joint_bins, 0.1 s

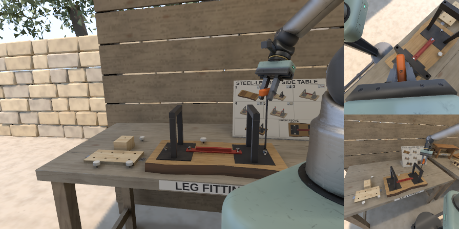R joints 82 42 55 103 -10 72 -123, 399 -232 242, -8 50 -86, 99 16 0, 19. Torso joints 583. Camera -85 379 355, 86 -45 -22, -47 -88 -4

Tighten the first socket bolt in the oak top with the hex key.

125 131 129 125 122 135 119 1 128
